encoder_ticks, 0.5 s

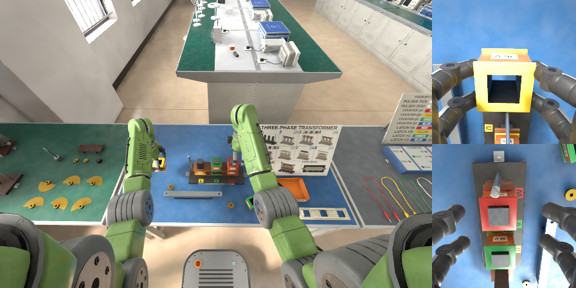R joints -12 0 64 45 123 143 -44, 537 -100 1029, -1 -1 -100, -100 1 1, 75, tips 19 -45 147, 18 45 147, -18 46 147, -18 -46 147. L joints 11 -3 68 32 139 121 -53, 538 290 962, -1 0 -100, 100 -1 -1, 45, tips 18 30 146, 18 -30 146, -18 -30 146, -18 30 146. Torso joints 833. Base. Head 0 52. Camera 110 2 1673, 61 0 -79, 0 -100 0
1910,2049,2782,2564,3450,3679,1546,75,19,-45,147,18,45,147,-18,46,147,-18,-46,147,2177,2011,2824,2416,3628,3420,1443,45,18,30,146,18,-30,146,-18,-30,146,-18,30,146,833,0,0,2048,2048,2641

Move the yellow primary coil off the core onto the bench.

1894,2071,2736,2557,3510,3602,1620,75,19,-46,147,18,45,147,-18,45,147,-18,-45,147,2176,2063,2642,2433,3716,3250,1533,30,18,8,139,18,2,134,-18,2,134,-18,-2,135,829,0,0,2048,2048,2641
